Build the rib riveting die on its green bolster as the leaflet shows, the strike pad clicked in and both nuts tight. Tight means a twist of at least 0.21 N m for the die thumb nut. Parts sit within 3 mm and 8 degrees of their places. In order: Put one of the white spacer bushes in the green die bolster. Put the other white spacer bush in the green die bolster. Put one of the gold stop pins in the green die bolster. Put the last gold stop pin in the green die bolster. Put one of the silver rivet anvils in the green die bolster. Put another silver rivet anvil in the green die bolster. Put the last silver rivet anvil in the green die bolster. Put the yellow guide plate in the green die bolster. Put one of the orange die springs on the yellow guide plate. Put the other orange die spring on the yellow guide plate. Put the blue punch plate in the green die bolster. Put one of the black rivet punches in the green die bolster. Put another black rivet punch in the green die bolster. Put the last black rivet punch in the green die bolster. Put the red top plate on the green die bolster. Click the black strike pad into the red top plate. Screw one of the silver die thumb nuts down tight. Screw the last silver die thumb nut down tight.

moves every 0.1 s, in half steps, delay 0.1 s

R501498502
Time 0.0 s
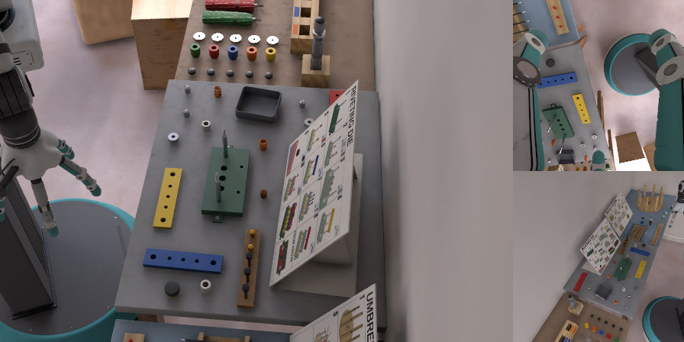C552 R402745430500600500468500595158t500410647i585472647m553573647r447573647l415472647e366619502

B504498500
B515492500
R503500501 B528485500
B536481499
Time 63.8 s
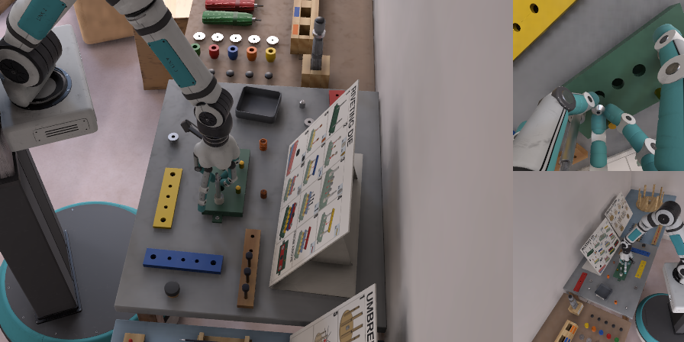C552 R475824497500600501600500491011t500487646i590471645m508511646r492512646l411471645e421677513

R499504498
hold
hold
R498502501
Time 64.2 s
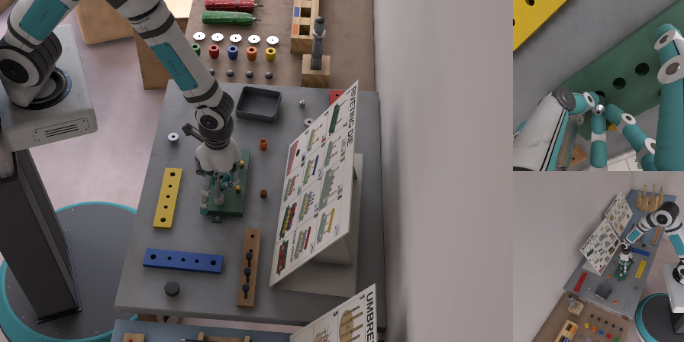C552 R476825496500600500600500492011t500487646i590471645m508511646r492512646l411471645e421677512

R496504502
R496508500
R497510499
R499510498
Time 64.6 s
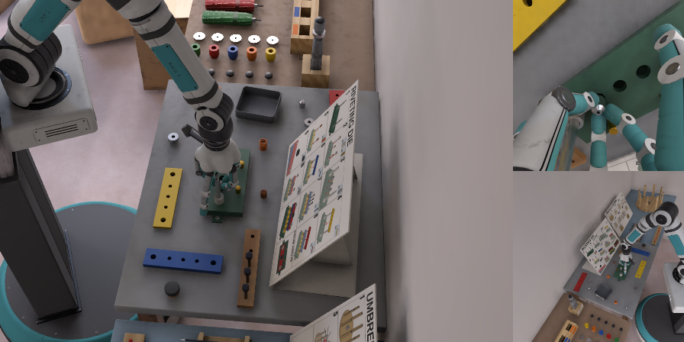C552 R475827497500600500600500492011t500487646i590471645m508511646r492512646l411471645e423678512

R500510500
hold
hold
R497498499
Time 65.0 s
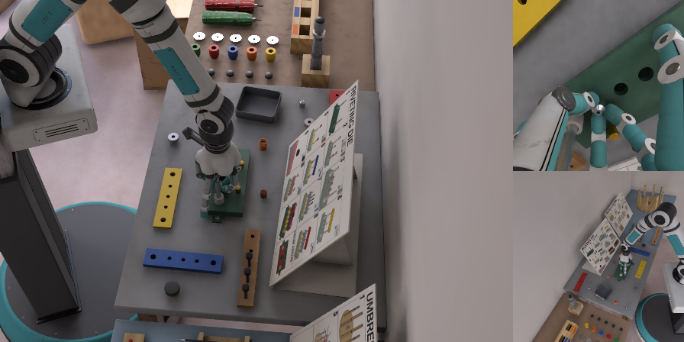C552 R475828497500600500600500492011t500487646i590471645m508511646r492512646l411471645e424679512

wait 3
Rt500505498m497496498r503496498
Rt500499500m500499500r500499500
Rm500501500r500501500
Rm500501499
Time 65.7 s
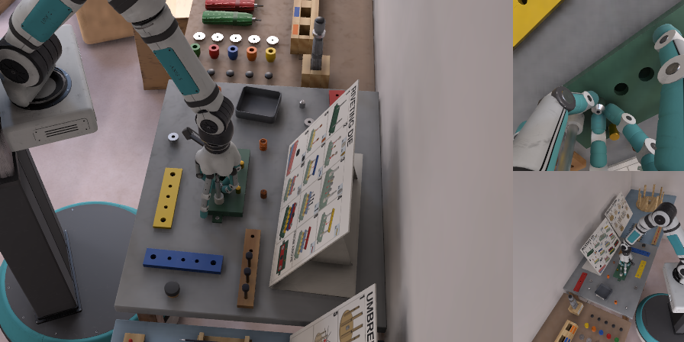C552 R475828497500600500600500492014t500485647i590471645m509512647r491512647l411471645e424679512

Rt500500499m501501499r500501499
Rt500499500m501501500r499501500
Rt500495500i502500499m503504500r497504500l498499499
Rt500494500i512496493r496504500l488496493
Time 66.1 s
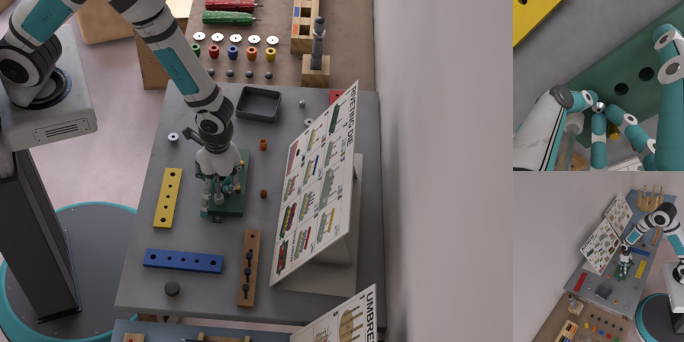C552 R475828497500600500600500492018t500484646i590471645m510514646r490514647l411471645e424679512

Ri515495491r497503500l484495490
Ri515495490m501502501l485495490
Ri512496491m501501501l488496491
R498496501i508497493l491497493
